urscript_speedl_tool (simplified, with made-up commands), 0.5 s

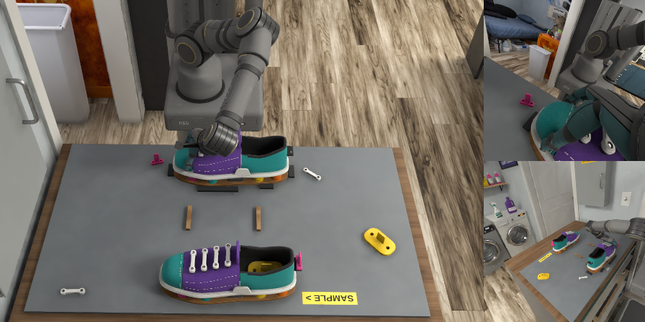R -129 1067 973, -40 91 0, -2 -1 100, 67, tips 14 -4 105, 17 73 105, 4 78 105. Base. Camera 1997, 1 75 67, 100 -1 0

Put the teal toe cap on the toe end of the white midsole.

speedl(in_tool([0.000, 0.000, 0.000, 0.00, 0.00, 0.00]), a=5)
rq_move(0)
set_thumb([0.000, -0.062, -0.011])
set_index([-0.001, 0.051, -0.002])
set_middle([-0.001, 0.038, 0.001])
set_base([0.000, 0.000, 0.000])
